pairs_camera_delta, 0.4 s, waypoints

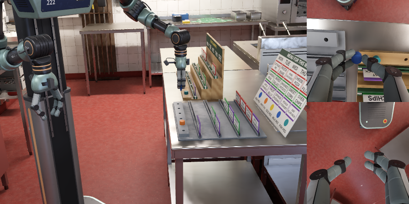R -357 41 1154, 4 94 35, 63 -30 72, 26, tips 0 -22 146, 12 21 147, -12 21 147. L 136 -86 1675, 3 94 35, 0 -35 94, 12, tips 0 15 145, 12 -14 147, -12 -15 146. Base. Camera 594, -4 -94 -35

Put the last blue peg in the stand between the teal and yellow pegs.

R: position x=+0 y=+0 z=+0 grip=-1 thumb thumb_x=+0 thumb_y=-1 thumb_z=+1 index index_x=+0 index_y=+0 index_z=+0 middle middle_x=+0 middle_y=+0 middle_z=+0 | L: position x=+22 y=-22 z=+116 rotation rx=+0.1 ry=+0.0 rz=+0.0 grip=-12 thumb thumb_x=+0 thumb_y=-9 thumb_z=-4 index index_x=+0 index_y=+8 index_z=-3 middle middle_x=+0 middle_y=+7 middle_z=-3 | base forward=+0 left=+0 turn_left=+0.0
